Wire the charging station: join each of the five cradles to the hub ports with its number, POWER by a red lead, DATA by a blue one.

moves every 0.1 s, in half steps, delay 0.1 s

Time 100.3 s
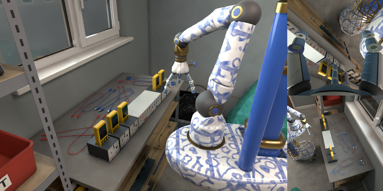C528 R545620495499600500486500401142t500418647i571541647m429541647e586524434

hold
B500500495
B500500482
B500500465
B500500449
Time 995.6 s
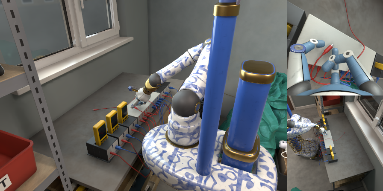C528 R485659523456579543558488581026t500463641i482490595m496502644e581567490

R506496492500534500500e486514517
R505496493499530498500e477508517
R503498495499526498500
R505510496500520500500
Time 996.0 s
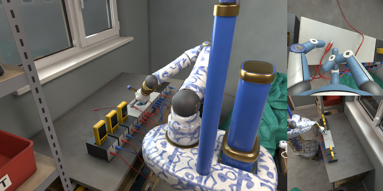C528 R487658522468579552575488565026t500463641i482490595m496502644e577570494

R502520496500512500500
R500522497
R502520499
R502516499
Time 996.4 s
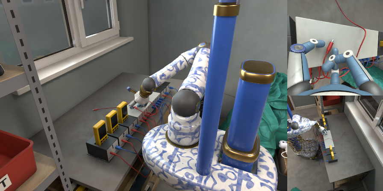C528 R487662521472579554580488559026t500463641i482490595m496502644e575574497

R500510500
R500506500t500501500
Rt500502499
Rm499500500
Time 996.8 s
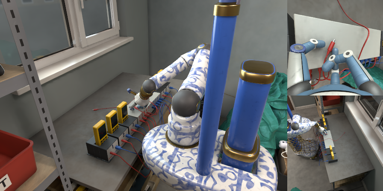C528 R487663521471579554580489559025t500464640i482490595m497502644e575574497

Rt500501499m498500500
Rm496500501
Rm495500502
R500502500t500501500m494500504
hold
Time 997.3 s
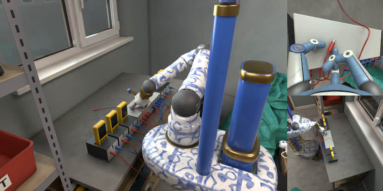C528 R487663521472579554580488559023t500465639i482490595m498502643e575575497

Rm498500501
Rm497501502
R500500500m495502502
R500500500m493502503
Rm491502503
Rm490502504
R500500500m490502504
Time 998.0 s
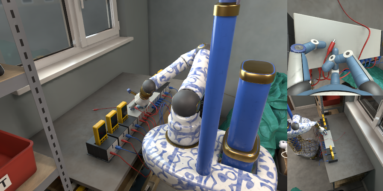C528 R487663521472579554580488559023t500466639i482490595m497502643e575574497

Rm489502505
hold
Rm490502506
R502500499
Rm491501505
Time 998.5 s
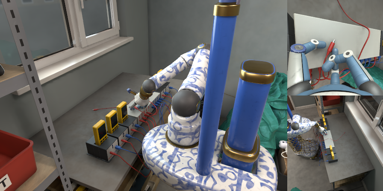C528 R487663521472579554580488559024t500466639i482490595m496502645e575574497

hold
Rm492501503
Rm492501502
Rm493501501
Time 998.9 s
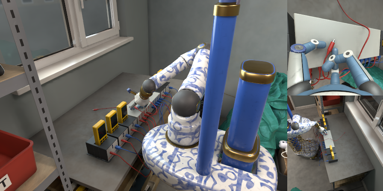C528 R487663521472579554580488559024t500466639i482490595m496502645e575574497

R500500500m493501500
R500500500m494501500
Rm496500501
Rm498499502
Rm501498503
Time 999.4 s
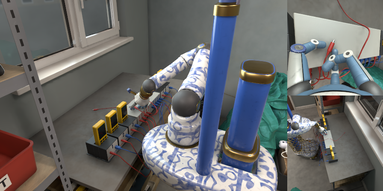C528 R487663521472579554580488559025t500466639i482490595m494503643e575574497

R500498500m504497501
Rm505497501
Rm504498499
Rm500501499
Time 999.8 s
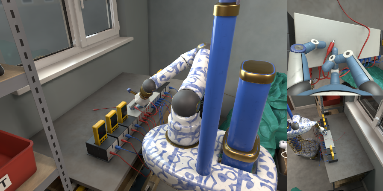C528 R487663521472579554580488559022t500466639i482490595m498500645e575573497

hold
hold
Rm498501500
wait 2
R500502500
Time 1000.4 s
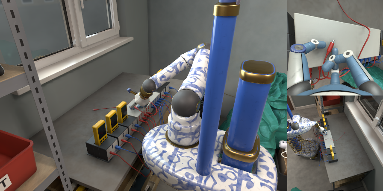C528 R487663521472579554580488559023t500466639i482490595m496502644e575573497

R500504500
R500504500
hold
Rm499501501
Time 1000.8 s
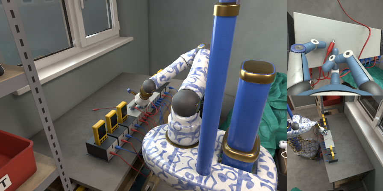C528 R487663521472579554580488559023t500466639i482490595m497502644e575574497

Rm498501501
Rm497501502
Rm496501502
Rm495502503
Rm494502503
Rm493502503
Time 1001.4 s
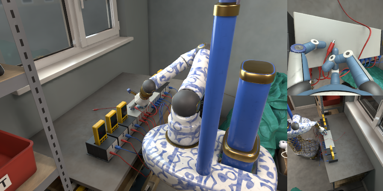C528 R487663521472579554580488559023t500466639i482490595m497502644e575574497

Rm492502503
Rm491502503
Rt500509501
Rt500513505m491502504
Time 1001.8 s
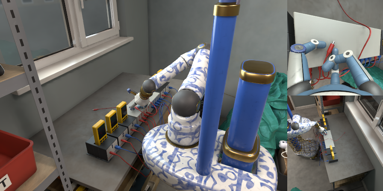C528 R487663521472579554580488559024t500466639i482490595m496502644e575574497

Rt500513504
Rt500515501m492501505
Rt500519497
Rt500522492m494499504
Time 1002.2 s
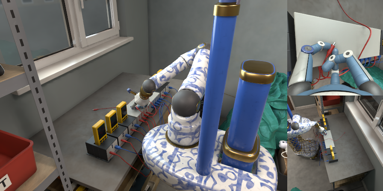C528 R487663521472579554580488559014t500481644i482490595m496503645e575574497

Rt500525488m494497503
Rt500525487m494490501
Rt500524485m496485497
Rt500521486m500482494
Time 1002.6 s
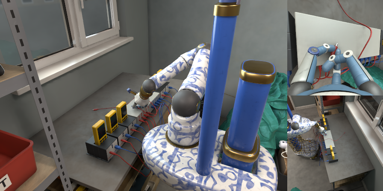C528 R487663521472579554580488559011t500494642i482490595m496513647e575574497

Rt500517489m503481493
Rt500512492m506479492
Rt500508494
R503500500
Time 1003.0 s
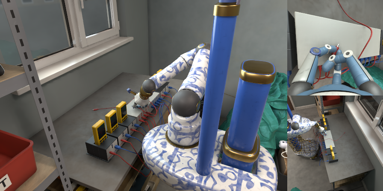C528 R487663521472579554580488559011t500496642i482490595m496515646e575574497

R505480496
R506460492
R509456489e516464473
R511464491
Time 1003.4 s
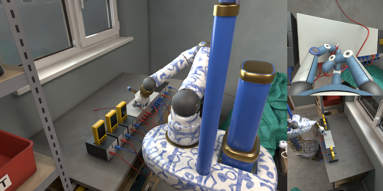C528 R488657520472579554580488559011t500493643i482490595m495512646e577567493

R506480495
hold
hold
hold
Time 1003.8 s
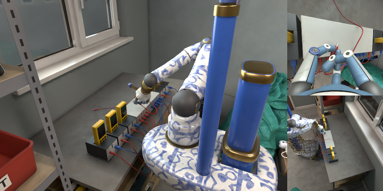C528 R489654519472579554580488559011t500493643i482490595m495512646e578565491

R500474500
R500452500
R492450494495494507500e523470465
R484460490490488513500e536492469
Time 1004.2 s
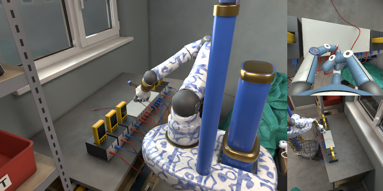C528 R489648518471579554580489559011t500493643i482490595m495512646e580559485

R479476484487482519500e541510478
R473490478484478521500e542524488
R475494477481478524500
R475494477481478524500
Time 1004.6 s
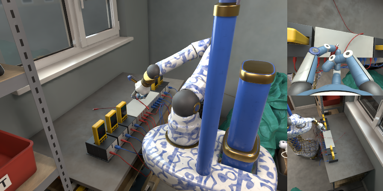C528 R484643514454579540571506570011t500493643i482490595m495512646e588563482

R476492476481476524500
R478492474481476524500
R479490476483478523500
R481488474483478523500
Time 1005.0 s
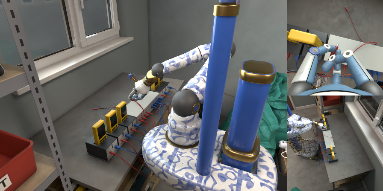C528 R478641508435574520556528578011t500493643i482490595m495512646e594569481

R482486473481478524500
R484484472481478524500
R487482472484478524500
R488482471483476523500
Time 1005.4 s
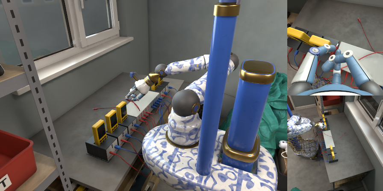C528 R474638501422562499536547580011t500493643i482490595m495512646e602592483

R491480474481476524500
R491478474481478524500
R493476474483478523500
R496476474483478523500
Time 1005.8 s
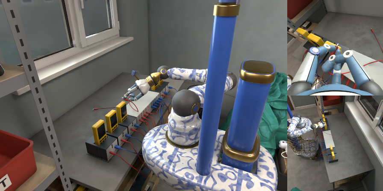C528 R471633495414546477513562577011t500493643i482490595m495512646e601615483

R499476474483476523500
R502478475483476520500
R508492475485476505500
R513508475492474488500
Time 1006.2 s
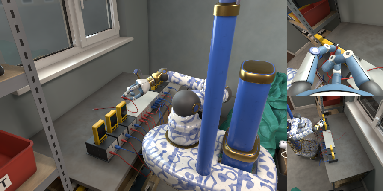C528 R472628488414529458490572569011t500493643i482490595m495512646e597628484

R517518480498476476500
R520522486501480470500
R518520490503484473500
R513518497505490478500
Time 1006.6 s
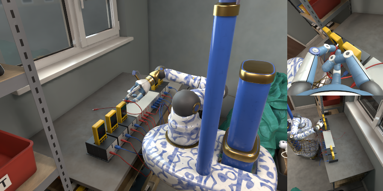C528 R476632484429542444492575566011t500493643i482490595m495512646e594619489

R509514498504494483500
R507510499505498488500
hold
hold
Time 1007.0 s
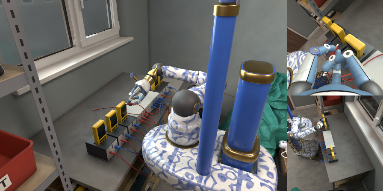C528 R478635484436552443498573568011t500493643i482490595m495512646e594614491

hold
R500500500500498500500
hold
hold
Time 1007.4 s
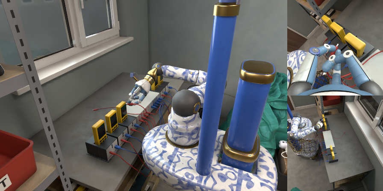C528 R478635484436552443498573568011t500493643i482490595m495512646e593614491

hold
hold
hold
hold
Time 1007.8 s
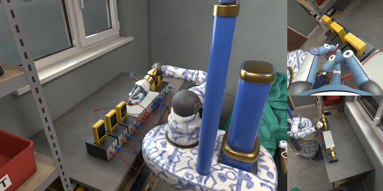C528 R478635484436552443498573568011t500493643i482490595m495512646e593614491

hold
R514508520500502500500
R531518539502504499500
R548530559502506499500
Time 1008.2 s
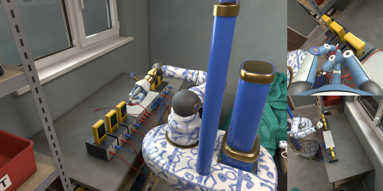C528 R480636487436552444498573569011t500493643i482490595m495512646e595616490

R560538573503508500500
R569542583504510499500
R573544585504510499500
R576546582504510499500
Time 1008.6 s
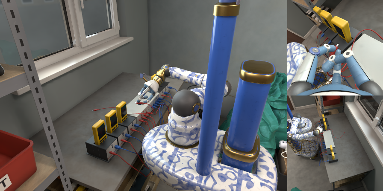C528 R494644503432553449503571570011t500493643i482490595m495512646e600620484

R582548577504510499500
R590548568506510498500
R591552557505512496500
R572564541507520496500
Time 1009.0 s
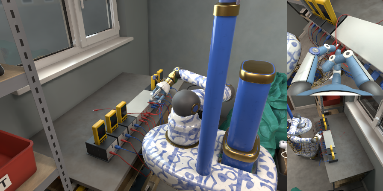C528 R512654519429554456508569572011t500493643i482490595m495512646e603624479

R545574525510528497500e529516457
R508564509509526495500e527498464
R479546500509520495500e516498479
R470528502506512498500
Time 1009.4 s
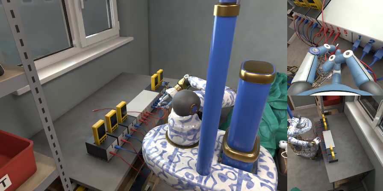C528 R519669524423558472522565573011t500493643i482490595m495512646e608626472

R472512508
R478504511
R484502509
hold
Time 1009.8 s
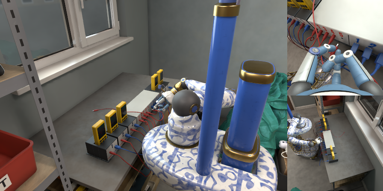C528 R513671525423559475525564573011t500493643i482490595m495512646e606627474

R498498501
hold
hold
R496506501
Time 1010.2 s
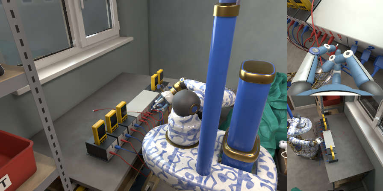C528 R513671526423559476525564573011t500493643i482490595m495512646e606627474

R491512502
R490510503
R490504503
R491500502
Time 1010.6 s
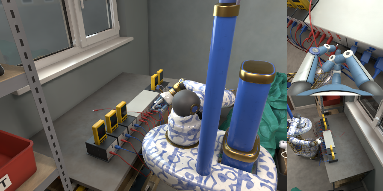C528 R511673526423559476525564573011t500493643i482490595m495512646e605628475

R494500502
hold
hold
hold
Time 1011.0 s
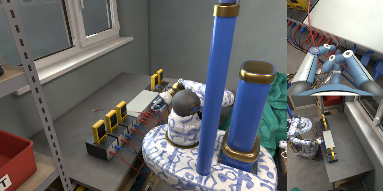C528 R510673527423559476525563573011t500493643i482490595m495512646e604628476

R496500501500498500500
R493500504
R491500505
R493498504
R494498502
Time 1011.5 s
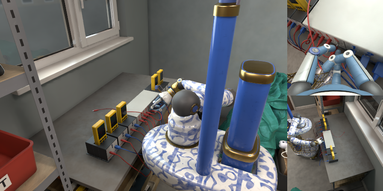C528 R509673527423559475525564573011t500493643i482490595m495512646e603628477

R494500502
hold
R498500501
hold
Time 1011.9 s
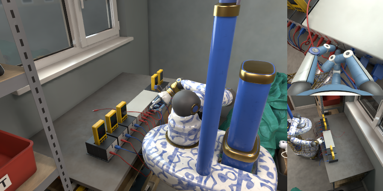C528 R508673528423559475525563573011t500493643i482490595m495511646e603628478

hold
hold
R496502501
R494502502500498503500
R494502502e497490508
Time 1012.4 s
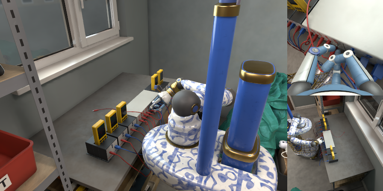C528 R508673528423559475524564573011t500492643i482490595m495511646e603628478

R494502502501498502500e498482510
R494502502501498502500e497490508
Re495498507
R494502502
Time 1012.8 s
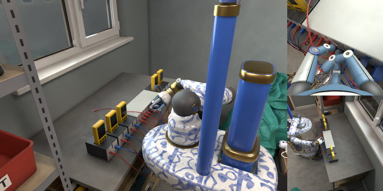C528 R507673528423558474522564574011t500492643i482490595m495511646e602625480

R494502502501500502500
hold
hold
R493504501499502498500
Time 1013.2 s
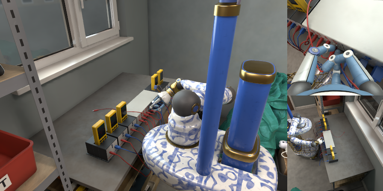C528 R507673528423558474522563574011t500492643i482490595m494511646e602625479

R491504502497504497500
R491504502
R491504502
hold
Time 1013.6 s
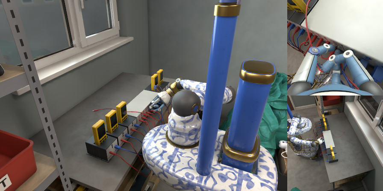C528 R507674528423558474524564573011t500492643i482490595m494510646e602625480

hold
hold
R494502505503496503500
R494502505504494507500
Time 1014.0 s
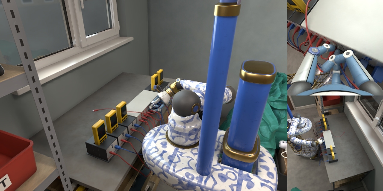C528 R507674528423558474523564574012t500491643i482490595m494510646e602625480

R494502505502496506500
R494502505
hold
R493502504
